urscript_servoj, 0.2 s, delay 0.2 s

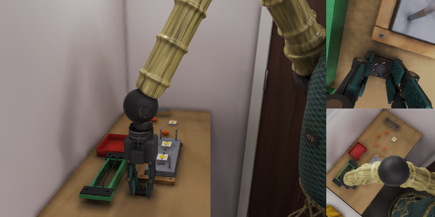R joints 143 -14 16 112 3 -28 120, 651 -2 903, 0 1 -100, -98 20 0, 32. Torso joints 610. Camera 631 663 1364, -5 -94 -34, -100 5 1
servoj([2.4950, -0.2392, 0.2737, 1.9563, 0.0482, -0.4960, 2.0916])
rq_move(183)
set_torso([0.610])

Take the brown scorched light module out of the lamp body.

servoj([2.4958, -0.2383, 0.2736, 1.9585, 0.0484, -0.4954, 2.0907])
rq_move(149)
